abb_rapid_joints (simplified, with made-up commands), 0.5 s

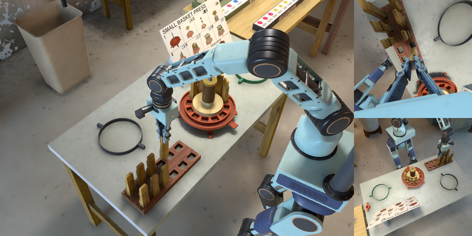R joints -47 38 -34 99 26 51 -72, 505 186 192, 1 0 -100, 96 -30 1, 11. Torso joints 408. Base. Camera 77 817 1176, 33 -56 -76, -87 -50 -1
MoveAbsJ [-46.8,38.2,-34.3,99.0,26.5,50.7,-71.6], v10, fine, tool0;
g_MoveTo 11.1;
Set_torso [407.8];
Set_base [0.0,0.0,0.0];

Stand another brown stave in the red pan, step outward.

MoveAbsJ [-49.5,34.3,-47.5,107.8,31.3,52.3,-47.2], v200, fine, tool0;
g_MoveTo 0.3;
